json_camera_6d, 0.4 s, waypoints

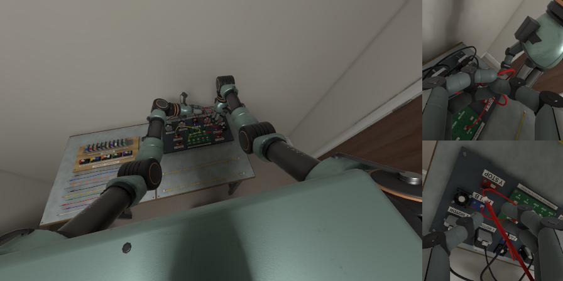R 48 -119 829, -7 59 80, -70 54 -46, 23, tips 0 -21 145, 12 19 146, -12 19 146. L -44 -167 771, 78 -12 61, 61 34 -72, 0, tips 0 5 130, 12 -3 131, -12 -3 131. Base. Camera 812, 0 -51 -86
{"right": {"position": [0.048, -0.119, 0.829], "rotation": [0.707, 0.595, -0.383, -0.704, 0.540, -0.460], "gripper": 0.023, "thumb": [0.000, -0.021, 0.145], "index": [0.012, 0.019, 0.146], "middle": [-0.012, 0.019, 0.146]}, "left": {"position": [-0.044, -0.167, 0.771], "rotation": [0.125, -0.933, -0.338, 0.609, 0.341, -0.716], "gripper": 0.000, "thumb": [0.000, 0.005, 0.130], "index": [0.012, -0.003, 0.131], "middle": [-0.012, -0.003, 0.131]}, "base": [0.000, 0.000, 0.000]}

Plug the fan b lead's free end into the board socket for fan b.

{"right": {"position": [0.048, -0.118, 0.828], "rotation": [0.709, 0.597, -0.377, -0.702, 0.542, -0.462], "gripper": 0.008, "thumb": [0.000, -0.012, 0.145], "index": [0.012, 0.013, 0.146], "middle": [-0.012, 0.011, 0.146]}, "left": {"position": [-0.044, -0.167, 0.771], "rotation": [0.134, -0.929, -0.346, 0.605, 0.353, -0.714], "gripper": 0.001, "thumb": [0.000, -0.009, 0.118], "index": [0.012, 0.009, 0.122], "middle": [-0.012, 0.009, 0.122]}, "base": [-0.001, 0.000, 0.000]}
